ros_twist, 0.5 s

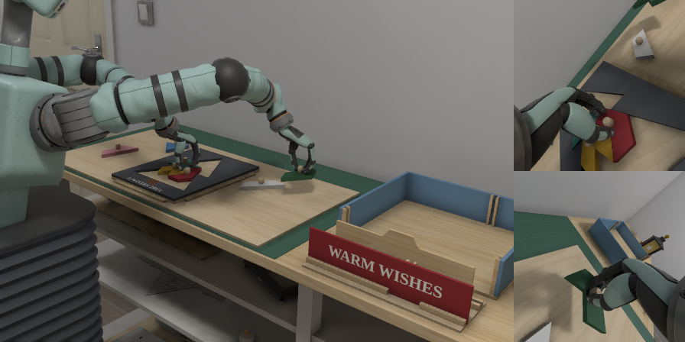R 621 -413 884, 0 0 -100, 22 -98 0, 9, tips 13 28 105, 21 47 105, 6 51 105. L 485 -124 854, -1 0 -100, -100 5 1, 26, tips 13 -20 105, 20 -58 105, 5 -60 105. Base. Camera -553 -1265 1409, 71 61 -35, 65 -76 2

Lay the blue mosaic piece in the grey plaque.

right_twist: {linear: {x: -0.009, y: 0.138, z: -0.001}, angular: {x: -0.02, y: 0.00, z: 1.40}}
right_gripper: {position: 0.000}
right_thumb: {thumb_x: 0.000, thumb_y: 0.000, thumb_z: 0.000}
right_index: {index_x: 0.000, index_y: 0.000, index_z: 0.000}
right_middle: {middle_x: 0.000, middle_y: 0.000, middle_z: 0.000}
left_twist: {linear: {x: 0.086, y: 0.117, z: 0.039}, angular: {x: 0.00, y: 0.00, z: -0.23}}
left_gripper: {position: 0.039}
left_thumb: {thumb_x: 0.000, thumb_y: 0.003, thumb_z: -0.001}
left_index: {index_x: 0.000, index_y: -0.003, index_z: 0.000}
left_middle: {middle_x: 0.000, middle_y: 0.000, middle_z: 0.000}
cmd_vel: {linear: {x: 0.000, y: 0.000}, angular: {z: 0.000}}
